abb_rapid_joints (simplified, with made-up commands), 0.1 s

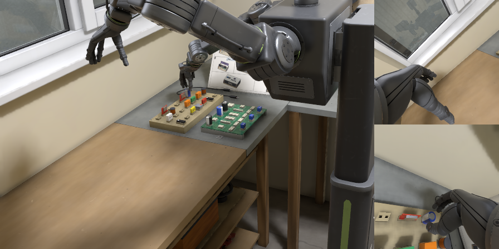R joints 80 39 -112 59 57 -44 77, 664 -359 77, 0 1 -100, 86 -51 -1, 33, tips 13 17 104, 20 62 105, 5 62 106, -8 34 56, -18 33 50. L joints -21 127 33 116 95 -55 51, 502 266 416, 0 0 -100, -100 0 0, 81, tips 13 10 103, 18 -89 104, 3 -90 105, -11 -90 102, -24 -88 86. Torso joints 789. Base. Camera -308 1170 796, 49 -75 -44, -86 -51 -9
T_ROB_R: MoveAbsJ [79.5,38.7,-112.2,59.0,56.6,-43.9,77.1], v10, fine, tool0;
T_ROB_R: g_MoveTo 32.6;
T_ROB_R: Set_thumb [12.6,16.6,104.3];
T_ROB_R: Set_index [20.2,61.7,105.4];
T_ROB_R: Set_middle [4.9,61.9,105.5];
T_ROB_R: Set_ring [-8.4,33.7,55.6];
T_ROB_R: Set_little [-18.1,32.8,49.9];
T_ROB_L: MoveAbsJ [-21.4,126.6,32.7,115.5,94.9,-54.8,51.3], v10, fine, tool0;
T_ROB_L: g_MoveTo 80.6;
T_ROB_L: Set_thumb [12.6,10.3,103.3];
T_ROB_L: Set_index [17.7,-89.0,104.3];
T_ROB_L: Set_middle [3.4,-89.5,105.2];
T_ROB_L: Set_ring [-10.6,-90.1,102.1];
T_ROB_L: Set_little [-23.7,-87.9,85.7];
Set_torso [789.4];
Set_base [0.0,0.0,0.0];

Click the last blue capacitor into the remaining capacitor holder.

T_ROB_R: MoveAbsJ [77.3,37.4,-111.9,56.1,56.1,-42.0,77.0], v150, fine, tool0;
T_ROB_R: g_MoveTo 33.0;
T_ROB_R: Set_thumb [12.7,16.6,104.3];
T_ROB_R: Set_index [20.3,61.7,105.5];
T_ROB_R: Set_middle [4.9,62.0,105.6];
T_ROB_R: Set_ring [-8.5,33.8,55.1];
T_ROB_R: Set_little [-17.9,32.8,49.9];
Set_base [0.0,0.1,0.0];
